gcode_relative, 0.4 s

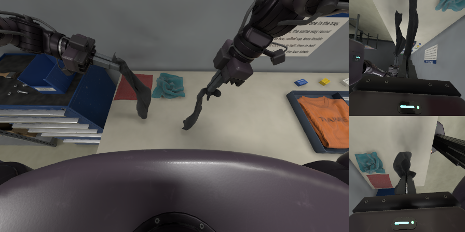R 375 -122 419, 0 29 -96, -100 0 0, 3. L 444 194 445, 0 -90 -44, 100 1 -2, 4. Base. Head 0 63. Camera 118 1 715, 45 0 -89, 0 -100 0

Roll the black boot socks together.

T1 G91 G1 X18.3 Y12.2 Z-1.6 A-1.3 B-4.1 C10.0 S5.5
T2 G91 G1 X-2.8 Y6.0 Z-0.3 A0.0 B0.0 C0.0 S6.3
